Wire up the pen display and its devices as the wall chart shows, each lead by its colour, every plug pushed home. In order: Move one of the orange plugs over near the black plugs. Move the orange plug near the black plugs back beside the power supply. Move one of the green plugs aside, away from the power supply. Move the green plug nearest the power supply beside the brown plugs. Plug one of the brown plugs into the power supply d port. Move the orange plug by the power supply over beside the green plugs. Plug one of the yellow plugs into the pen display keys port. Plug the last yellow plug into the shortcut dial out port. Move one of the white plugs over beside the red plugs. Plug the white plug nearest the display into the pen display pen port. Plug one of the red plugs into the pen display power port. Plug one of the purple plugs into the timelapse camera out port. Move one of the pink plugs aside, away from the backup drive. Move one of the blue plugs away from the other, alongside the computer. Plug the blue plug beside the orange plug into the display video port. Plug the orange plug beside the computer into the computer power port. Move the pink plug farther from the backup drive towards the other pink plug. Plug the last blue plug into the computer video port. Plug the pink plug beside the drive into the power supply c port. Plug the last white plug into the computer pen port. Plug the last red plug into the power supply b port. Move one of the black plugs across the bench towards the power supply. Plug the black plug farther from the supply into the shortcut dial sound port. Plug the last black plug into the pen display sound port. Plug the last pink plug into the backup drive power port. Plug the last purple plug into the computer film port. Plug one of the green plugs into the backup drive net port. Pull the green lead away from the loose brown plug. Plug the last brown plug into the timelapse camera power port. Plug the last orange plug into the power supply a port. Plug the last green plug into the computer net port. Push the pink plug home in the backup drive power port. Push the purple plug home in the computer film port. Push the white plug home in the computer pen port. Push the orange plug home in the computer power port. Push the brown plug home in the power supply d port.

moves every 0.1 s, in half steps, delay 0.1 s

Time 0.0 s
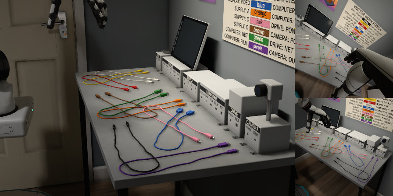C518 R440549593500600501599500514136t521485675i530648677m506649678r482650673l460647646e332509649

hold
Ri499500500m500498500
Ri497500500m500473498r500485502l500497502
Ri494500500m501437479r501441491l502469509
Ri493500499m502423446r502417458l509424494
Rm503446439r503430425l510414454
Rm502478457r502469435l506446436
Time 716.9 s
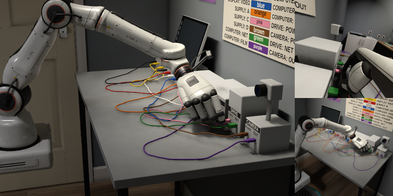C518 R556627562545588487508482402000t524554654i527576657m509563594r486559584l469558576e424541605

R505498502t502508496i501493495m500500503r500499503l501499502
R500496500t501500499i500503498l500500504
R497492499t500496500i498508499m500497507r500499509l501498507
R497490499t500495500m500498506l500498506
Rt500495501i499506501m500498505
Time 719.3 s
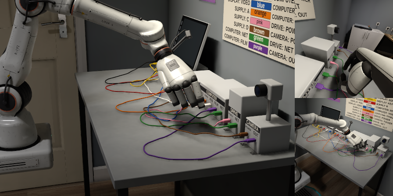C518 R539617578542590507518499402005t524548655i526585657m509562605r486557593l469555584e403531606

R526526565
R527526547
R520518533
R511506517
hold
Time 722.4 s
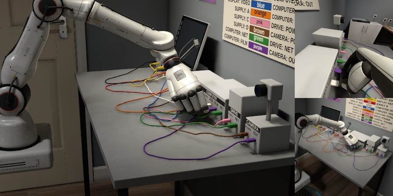C518 R548628591547588508508505400000t525555654i526575656m509562601r486557590l470556581e415536610

R500498500
R504498500
R509496500
R509496500
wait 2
R509498500t502505498i501495498m500500498r500501499l500500499
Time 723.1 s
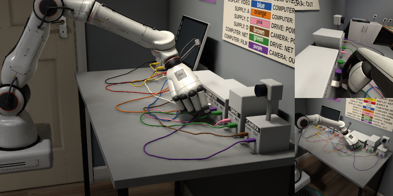C518 R549628591547588508508505400000t523555654i526575656m509562601r486557590l470556581e415536610

R512498501
Rt502506497i501494497m500500498r499501498l500500498
hold
Rt503508497i502493497m500500498r500500498
R510496501
Rt503509496i502492496l500501499
R515496503i501491495m500500499r500501499
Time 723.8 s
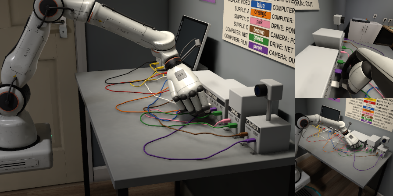C518 R549628591547588508508505400000t523555655i527575656m509562597r486558587l470556579e416537610

Rt502510495i501490495l501501499
R515496503
R515496503t503511495i502489495m500500499r499500498l501500499
hold
Rt503512494i502488494m500500498l500500499
Rr500501499
R507498501t503508496i501493496m500500501r500500501l501500501
R500498500t502500499i500502499m500498505r500501504l500499502
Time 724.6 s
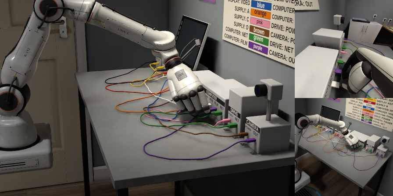C518 R549628591547588508508505400000t522555654i526575656m509562595r486559585l469557577e416537610

R497494499t502495500i499508500m500497507r500500506l501497505
R496492497t502494501i499509501l501497505
R496492497t502493501i499507501m499500503r500500503
Rm499501502r500500502l500500502
Rr500499502l500501502
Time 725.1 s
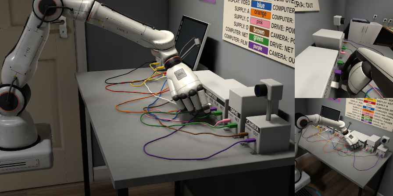C518 R548627590547588508508505400001t524550654i525584657m509560602r486559591l470554583e415536610

Rt501498500m500501502
R496492500t501496501i500501500m500501502r500499501
R480468497498500501500r500499501
R459442491497502504500t500499501m500501501
R436442487495502507500t500502500m500501501
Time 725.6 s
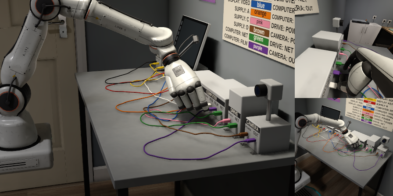C518 R544620589546589507508504400007t525545655i525586657m509561605r486557593l469555585e410534609

R427460491493500508500
R454484525494492506500
R491504555497484504500
R522522558499484503500
R536530542499490503500
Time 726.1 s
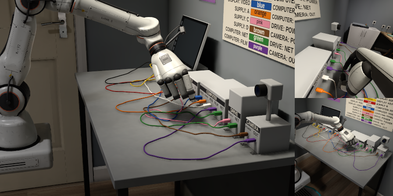C518 R536617597542590507516500401005t525547655i525586657m509562605r486557594l470555585e402531610

R535526527500494500500
R528518519502496499500
R514508509
R502500504500498500500
hold
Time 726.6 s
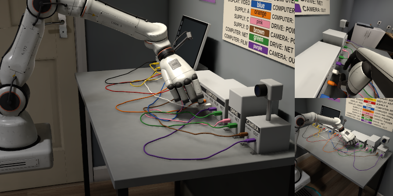C518 R542622601541591508519500402005t525547655i525586657m509562605r486557594l470555585e409534612

R497498499
R499500498
hold
hold
R499498498
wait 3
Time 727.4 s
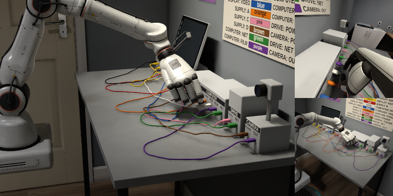C518 R543622601541591508520500402005t525547655i525586657m509562605r486557594l470555585e409534612

R505514502506508494500
R511528503511516492500
R511530503511516494500
R508518502506510494500
R503508501503506496500
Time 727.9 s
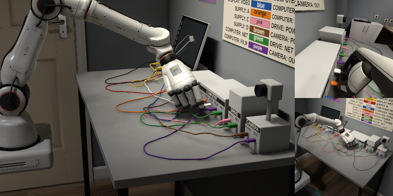C518 R545627602546588510510506401005t525547655i525586657m509562605r486557594l470555585e413535613

Rt499500500
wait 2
Rt500505500i500495500
hold
Ri500495500
Rt500504500i501495500
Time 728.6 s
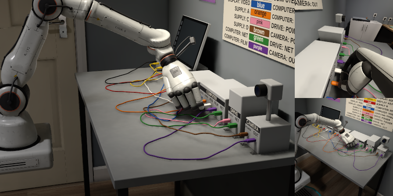C518 R545628602547588510509506401000t525551655i526582657m509562605r486557594l470555585e413536613

Ri501495500
Rt500504499i501494499
Rt500500499i500498499
Rt501508495i501492495m500500498r500500498l501501499
Rt502516491i503485491m500500495r500500496l501501496
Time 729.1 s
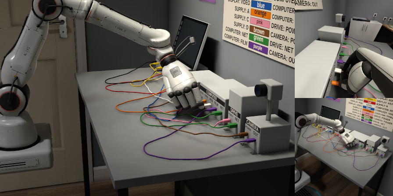C518 R545628602547588510509506401000t525552655i526578657m509562605r486557594l470555585e413535613

Rt503523487i504480487r500500496
Rt503523488m500500495r500500496l501501496
Rm500500496r500500496l501501496
Ri503481488m500500496r500501496
Rt503523487m500500496r500501496l500501497
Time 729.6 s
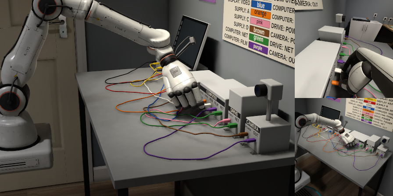C518 R545628602547588510509506401000t525553656i527576656m509562598r486557587l470557578e413535613

Rm500500496r500501496l500501497
Rm500500496r500501496l500501497
R505500497m500500496r499501496l500501497
R510500497
R510498497m500501497r499502498l500501498
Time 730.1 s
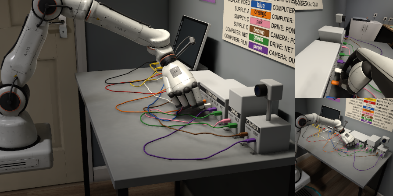C518 R545628602547588510509506401000t524553656i527576656m509562591r486559581l469559574e413536613

R510498497
R508498498500500500500
hold
hold
R511500499
